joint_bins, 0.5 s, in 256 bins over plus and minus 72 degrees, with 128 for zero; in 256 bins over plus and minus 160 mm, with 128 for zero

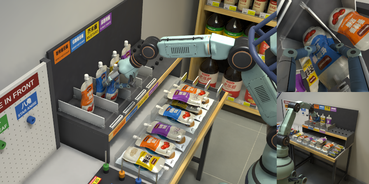R joints -10 18 75 -1 38 -3, 673 121 284, 60 13 -79, 77 17 62, 39, tips 0 -27 146, 25 13 146, -24 12 146. Torso joints 118. Base. Camera 8 1260 1214, 34 -72 -60, -89 -46 4

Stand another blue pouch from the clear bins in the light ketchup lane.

128 128 132 129 124 127 41 128 128 128 128 128 128 128 128 128 128 128 128 128
